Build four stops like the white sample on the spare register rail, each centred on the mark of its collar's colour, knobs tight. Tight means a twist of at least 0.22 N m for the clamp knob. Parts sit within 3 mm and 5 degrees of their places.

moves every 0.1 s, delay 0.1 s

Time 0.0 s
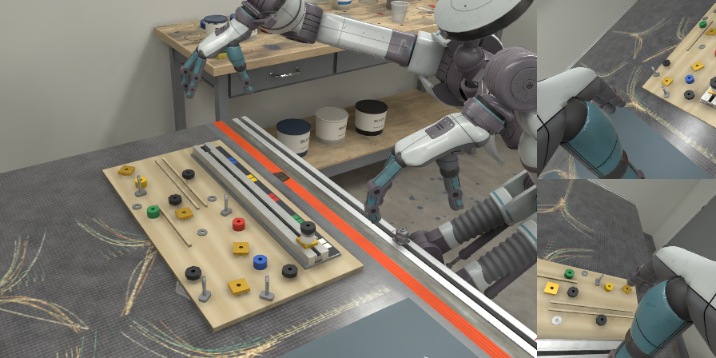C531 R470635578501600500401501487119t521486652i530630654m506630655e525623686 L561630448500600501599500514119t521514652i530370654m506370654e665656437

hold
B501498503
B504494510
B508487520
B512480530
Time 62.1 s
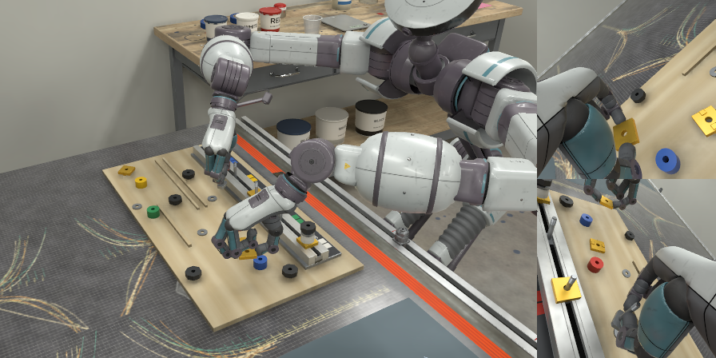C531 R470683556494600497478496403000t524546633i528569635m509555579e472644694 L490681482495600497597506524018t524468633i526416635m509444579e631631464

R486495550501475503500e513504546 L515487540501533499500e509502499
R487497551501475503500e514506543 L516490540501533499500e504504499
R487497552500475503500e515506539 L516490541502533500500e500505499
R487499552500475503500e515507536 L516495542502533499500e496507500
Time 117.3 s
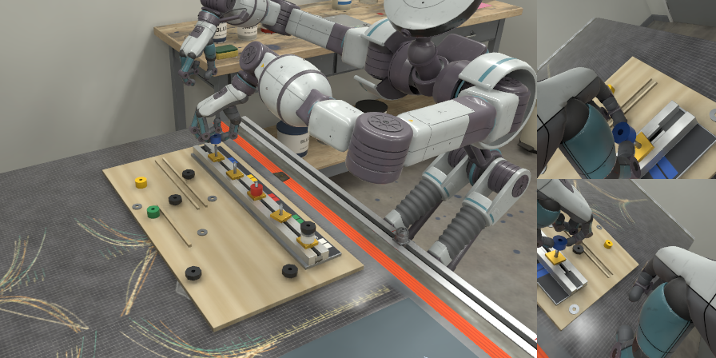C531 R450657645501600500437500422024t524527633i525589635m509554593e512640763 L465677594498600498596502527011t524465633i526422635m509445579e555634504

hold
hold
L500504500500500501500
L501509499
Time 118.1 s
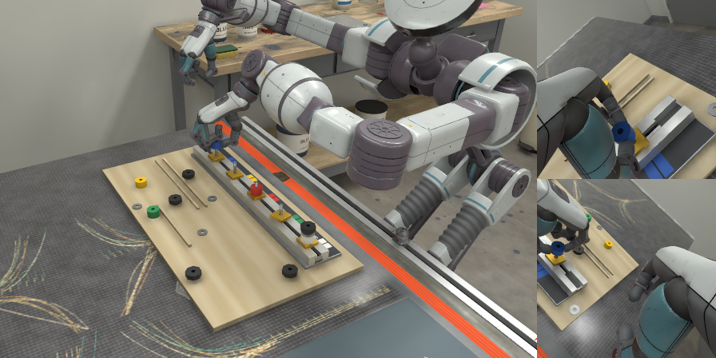C531 R450657645501600500437500423024t524527633i525589635m509554593e512640763 L466683594497600499596504527011t524465633i526422635m509445579e555637503

L500513500t500499500i500501500e500505500
L500505500t500501500i500500499m500501500e501499499
Li501500500m500501500
Lt500501500i500499500
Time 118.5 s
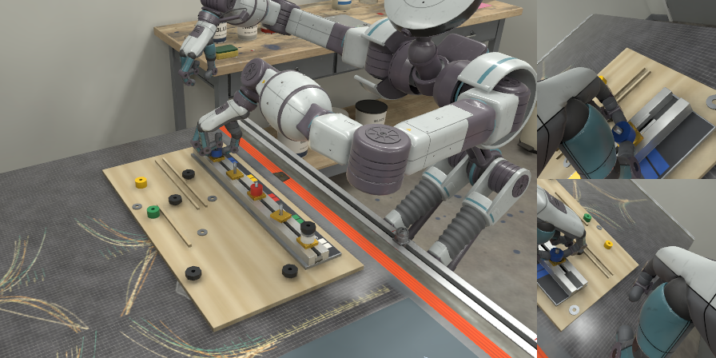C531 R450657645501600500437500423024t524527633i525589635m509554593e512640763 L465687594497600499596504527013t524466634i526420636m509445579e555639503

Lt500501500i500499500
Lt500504500i500497499
Lt500507500i499492499m500500504
Lt500504500m500500507
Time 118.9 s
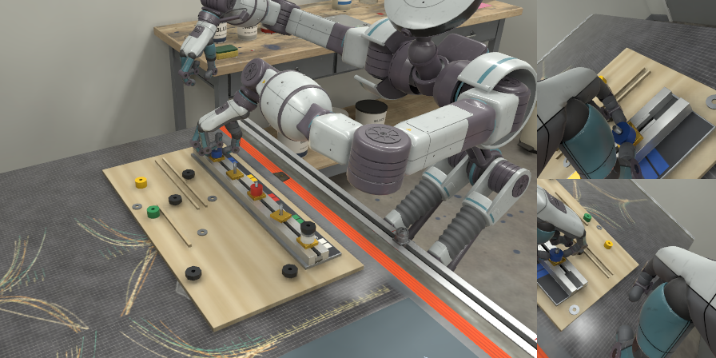C531 R450657645501600500437500423024t524527633i525589635m509554593e512640763 L465687594497600499596504527017t524469633i526418635m509446579e555639503

Lt500501500i499496500m500500507
R502501493500503500500 L500494500t500499500m500500508
R505502483499509501500 L500482500m500500507
R508512473499514501500 L500475498500502500500
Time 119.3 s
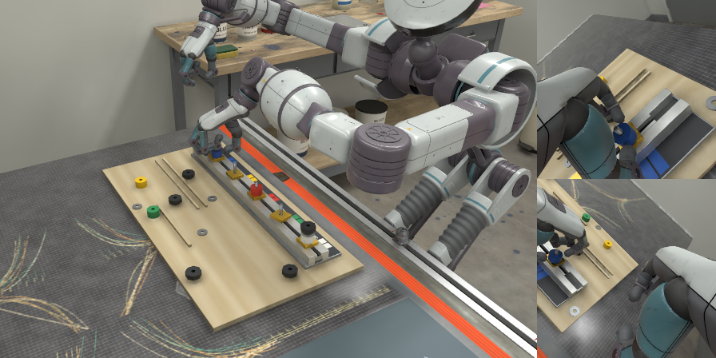C531 R451657643501600500434500425024t524527633i525589635m509554593e512640763 L465685594497600499596504527022t524472634i525412635m509446589e555639503

R509527468499518502500 L500475495500504500500t500497499i500503499m500500501
R509542469499517502500 L499480487500511500500t500498500i500502500m500500501e515492484
R507550476499513502500 L499486476500520500500t500499500i500501500e525499474
R505554483499509501500t500503500i501496500 L499492466500528500500t500497499i500502499m500500498e534508466
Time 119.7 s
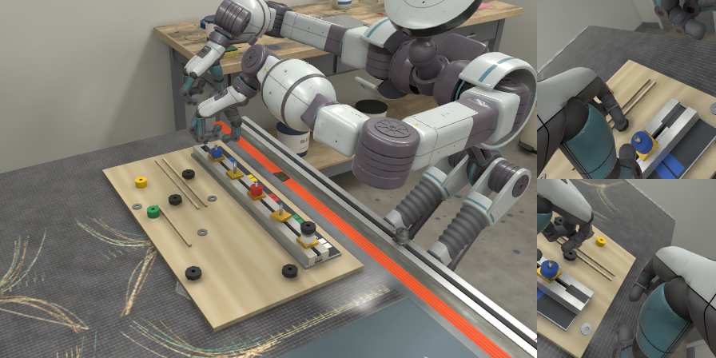C531 R454673630498600499418498444024t524527633i525589635m509554593e504642756 L465675589497600498599504511019t524470633i525414635m509446593e561635498

R504556489500506501500t500501499i500498499 L499497461501533500500t500501500i500501500m499500500e537515465
R503550494500503501500t500503499i500496499m500500497 L498502459502534501500t500499500i500502500m499500500e537519468
R501540498t500501500i500499500m500500501 L498507460502534501500t500501501i500500501m500500502
R500525500t500500501i500499500m500500501 L498511461501533500500
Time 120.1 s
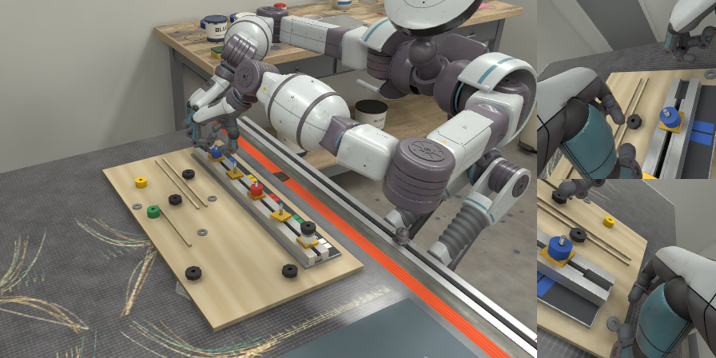C531 R456693627497600499414497448019t524530633i525585635m509554591e504646755 L465675573496600500593504464018t524469633i525416635m508446592e574641485

R500512500t500502500i500497500m500500499 L498517461501533500500i500499500
Rt500499500i500500501m499500500 L498524464501530500500
Rt500501500m500500501 L499532468501526500500
Ri500502500 L499534478501519499500
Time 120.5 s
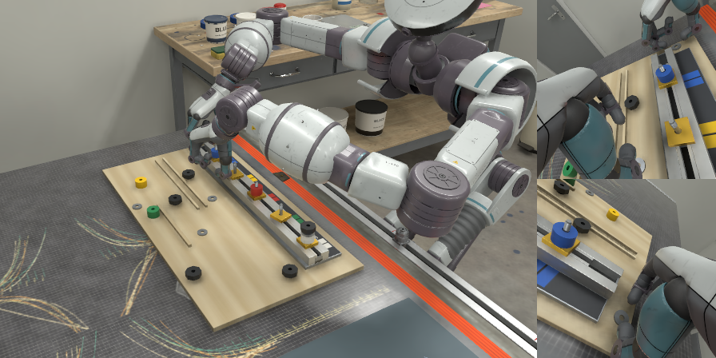C531 R456696627497600498414497448018t524530633i525584635m508554592e504646756 L464683560496600502572504431019t524469634i525415635m509446593e579650483

L499531488500511499500e501518501
L500521496e501508500
L500510499500501500500
hold
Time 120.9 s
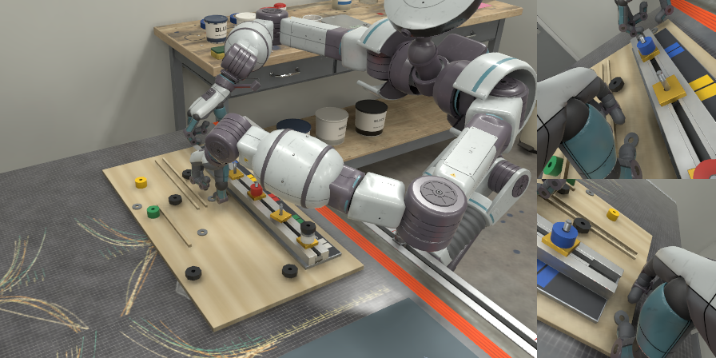C531 R455696627497600498414497448018t525531633i525585635m509554593e504647756 L464694555497600503562504421019t524469634i525415635m509446593e580659483

hold
L500500500
R500504500t499504500i500497500 L500503500t500496499i500503500
R500510500500501500500t499505500i500495500 L500510500t500495499i501505500
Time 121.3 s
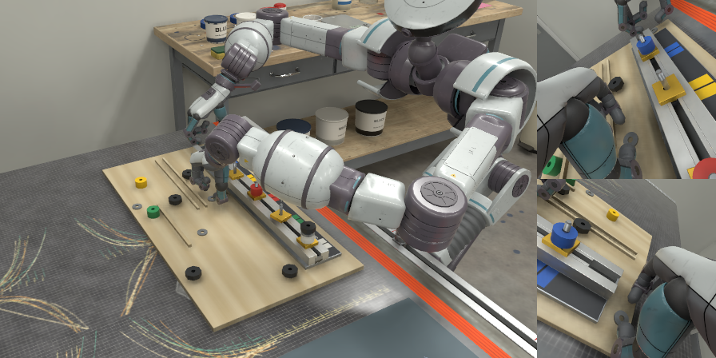C531 R456696627497600498414497448017t524532633i525585635m509554593e504647756 L464694555497600503562505421018t524468633i525415635m509446593e580659483

R500511500t500504500 L500512500t500495500
Ri500495500 Li501505500
Rt500501500i500495500 Li500504500
R500501500t500501500i500495500 Li500504500
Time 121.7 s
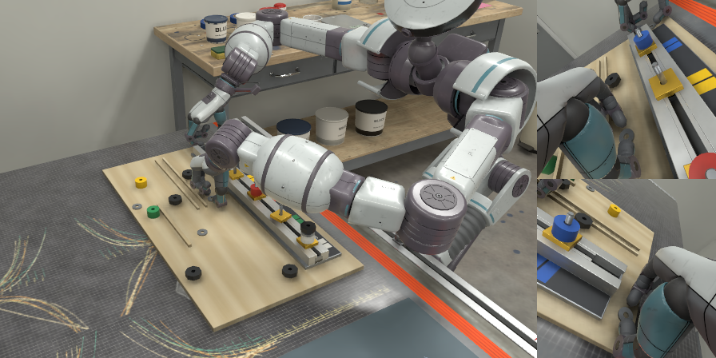C531 R456699627497600499414497449009t524536633i526578635m509554593e504647756 L464697555497600503562504421010t524464633i527422635m509446593e580660483

R500501500t500502500i500495500 Lt500498500i500504500
Rt500503500i500495500 Lt500497500i501504500
Rt500503500i500495500 Lt500496500i501504500
Rt500500499i500499499 Lt500500499i500501500
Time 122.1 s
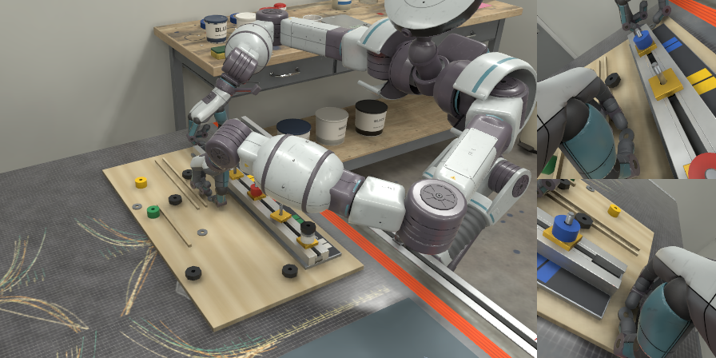C531 R456699627497600498414497449006t524538634i527574636m509554593e504647756 L464697555497600503562504421007t524462634i527425636m509446593e580660483

Rt501502498i501497498m500500498 Lt500498498i500502498m500500498
Rt501504497i501496497m500499496 Lt500496498i500504498m500501496
Rt501505498
R500494500i501495498m500500496 L500495500t500495499i501505499m500500496
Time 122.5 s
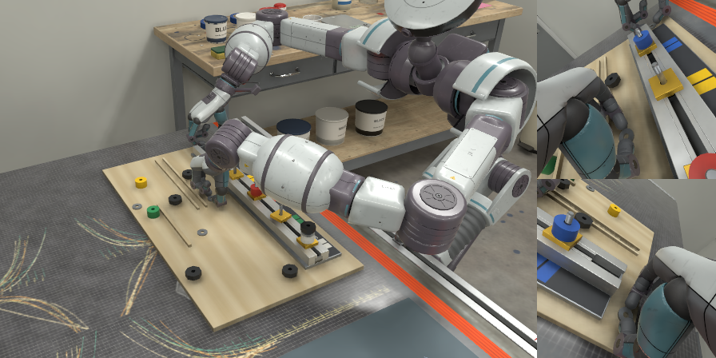C531 R456699627497600498414497449006t524537633i527574635m509554590e504647756 L464697555497600503562504421007t524463633i527425635m509446590e580660483

R500483498m500500496e498493498 L501485500t500494499i501505498m500500496
R502470492m500500496 L506472498500499500500t500495499m500500496
R505462481t500506499m500500496 L515463496500498500500t500497499i501503498m500500496
R509463469 L526463493500497500500e520480485
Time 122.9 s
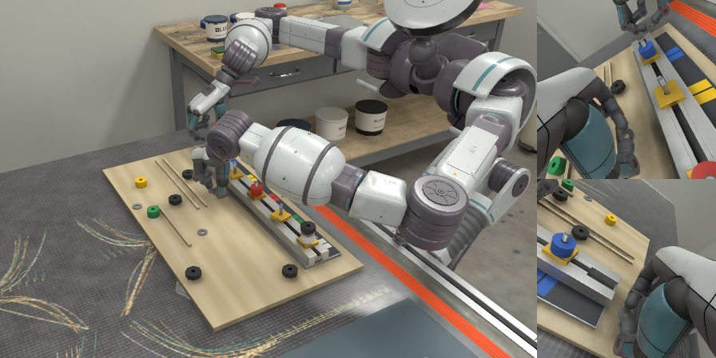C531 R456691625497600498414496449006t524537633i527574635m509554585e503645755 L466689555497600503562504422006t525462634i527425636m509446585e580658482

R511469458m500500496e469492462 L535468489500496500500m500499498e530481480
R512479452e467492456 L542478487500495500500e537487479
R513487450e468493452 L544486488500494499500t500496498i500504498e540493480
R512496456500500500500m500501498e474497457 L540494490501494499500m500499498e538496483
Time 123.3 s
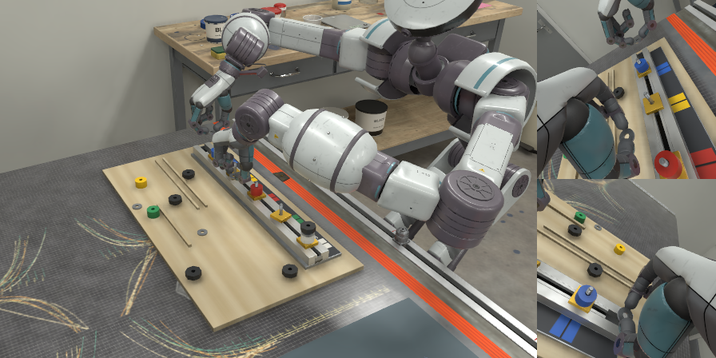C531 R461679605497600498414497449005t524538634i527574635m509554581e488642735 L483677550496600502568504427007t525462634i527425635m509445583e596650473

R509502466e481500465 L531501492501496499500t500495498i500505498
R505504479e489501479 L519503495500498499500t500494498i501505498m500499497
R502503491m500501499 L508502498
Lt500495498
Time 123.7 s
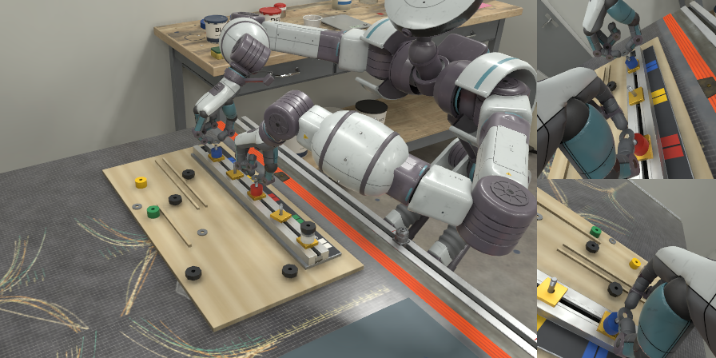C531 R464679595497600499414497449006t524538634i527574635m509555579e482642725 L492677547497600502571504430007t525462634i527425636m509444580e605650469

Lt500497498i501503498
Lm500501502
R500502500 L500503500i500503499m500501504
R500506500 L499507501t500497499
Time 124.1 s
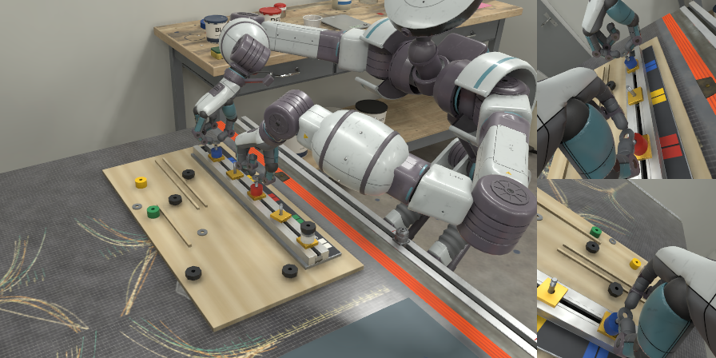C531 R464680595497600498414496449006t524538634i527574635m509555579e482642725 L492677547497600502571504430007t524462633i527425635m509445581e605650469

R499511501 L499511501m500500503
R499513501 L500513501
R500511501t500503499i500498499 L500512500t500499499i500502499m500500501
R501507500t499500500i500499500 L500507500t500501500i500499500m500500499
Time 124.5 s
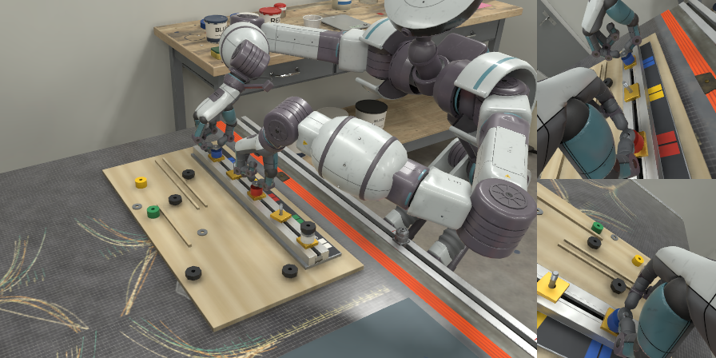C531 R464684595497600498414497449006t524538634i527574635m509555579e482643725 L492682548497600503571504430006t524462633i527426636m509445584e605652469

Rt500499500i500501500
Lt500501500i500498500
Rt501498500i500502500 Lt500503500i499495500m500501503
Rt500497500i500502500 Lt500505500i499493500m500501506
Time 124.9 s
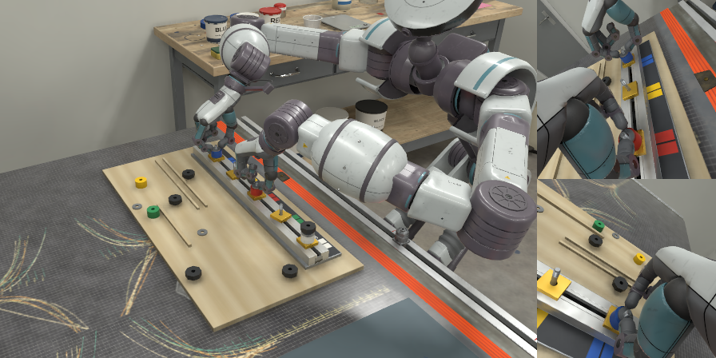C531 R464685595497600498414496449007t524537634i527575635m509555579e483644725 L492683548497600503571504430008t524463633i527424636m509445583e605653469

Rt500493501i499505500m500500501 Lt500503500m500500507
Rt500493502i499507500m500499507 Lt500501500m500500505
Rt500494500m500498509 Lm500500503
Rt500498500m500499509 Lm500500502
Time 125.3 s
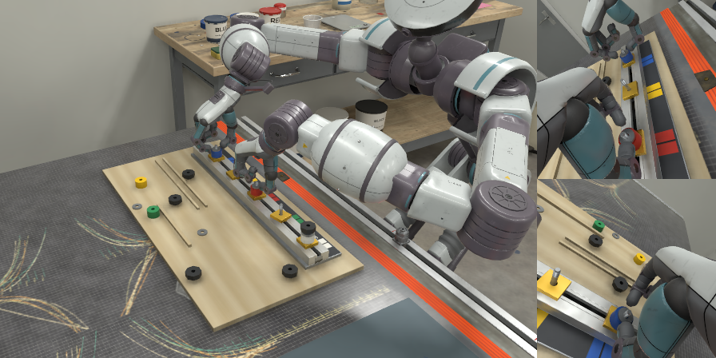C531 R464685595497600498414496449016t524531635i526581635m509554583e483644725 L492683548497600502571504430014t524466633i526418636m509446591e605653469

R499498500t500500499i499503500m500500507 L500498500t500502500i500498499
R499490500t500498499i499505499 L500491500t500505500i500495499
R497483498500499500500t500499499m500501503 L497484499i499495500
R488484493500498500500i500503500 L487484498500501500500
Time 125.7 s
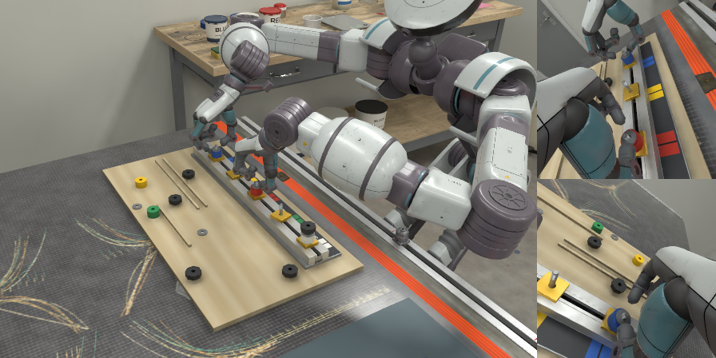C531 R464681595497600498414496448021t524529633i525587635m509554592e482643725 L492679547497600502571504430020t524470633i525413635m509446593e605651469

R476491488500496500500e496495491 L475490496500503500500
R463496481500494500500e493497484 L460496493500505500500
R454499477500493499500e491499481 L451498491500506500500e460498518
R451503475500492499500e490503478 L447500491500506500500e456498522
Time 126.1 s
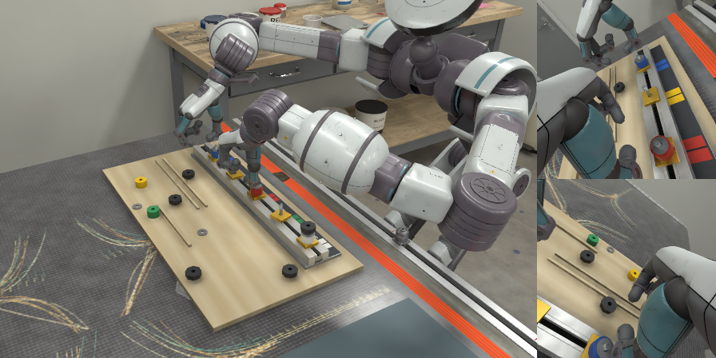C531 R450679588498600499419498442022t524529633i525588635m509555593e479642719 L477677545498600503566504425022t524471633i525412635m509446593e592651475

R450504475500492500500e491503476 L447500491500506500500e457497524
R452508476499492501500e491505475 L448504492499506501500e456500527
R452511476499493501500e491507474 L447506491499506501500e456499531
R454517477499493501500e492509474 L447508491499506501500e456498534
